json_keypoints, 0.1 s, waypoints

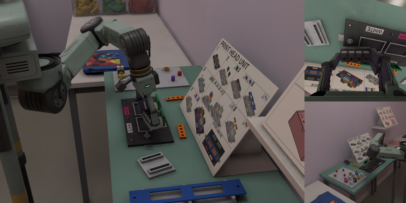R 534 -102 91, 18 -2 -98, 5 100 -1, 78. Base. Camera 182 -994 644, 33 82 -47, 93 -38 -1
{"arm": {"points": [512.4, -100.1, 208.7, 531.2, -151.2, 91.1, 536.0, -53.1, 90.2]}, "base": [0.0, 0.0, 0.000]}

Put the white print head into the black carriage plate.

{"arm": {"points": [511.8, -70.7, 206.1, 527.0, -117.9, 88.1, 538.9, -29.7, 87.9]}, "base": [-0.5, 0.1, 0.000]}
